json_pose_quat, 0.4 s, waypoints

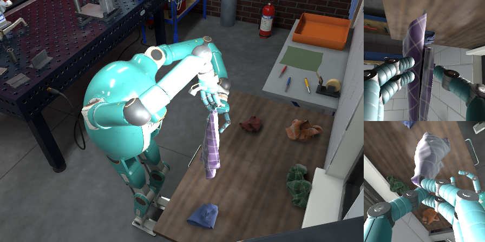R 456 -46 1242, 22 0 -98, -85 49 -19, 0, tips 0 -3 142, 12 4 145, -12 3 144. L 432 84 985, 19 -84 -50, 97 22 0, 25, tips 0 21 144, 12 -22 146, -12 -21 146. Base. Camera 769 -917 2078, -33 63 -70, 90 43 -4
{"right": {"position": [0.456, -0.046, 1.242], "rotation": [0.094, -0.500, 0.859, -0.055], "gripper": 0.000, "thumb": [0.000, -0.003, 0.142], "index": [0.012, 0.004, 0.145], "middle": [-0.012, 0.003, 0.144]}, "left": {"position": [0.432, 0.084, 0.985], "rotation": [0.391, 0.540, 0.678, -0.311], "gripper": 0.025, "thumb": [0.000, 0.021, 0.144], "index": [0.012, -0.022, 0.146], "middle": [-0.012, -0.021, 0.146]}, "base": [0.000, 0.000, 0.000]}

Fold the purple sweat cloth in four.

{"right": {"position": [0.456, -0.046, 1.243], "thumb": [0.000, 0.012, 0.133], "index": [0.012, -0.011, 0.138], "middle": [-0.012, -0.010, 0.138]}, "left": {"position": [0.442, 0.047, 0.976], "rotation": [0.412, 0.509, 0.692, -0.304], "gripper": 0.029, "thumb": [0.000, 0.024, 0.146], "index": [0.012, -0.023, 0.146], "middle": [-0.012, -0.023, 0.147]}, "base": [0.001, 0.000, 0.000]}
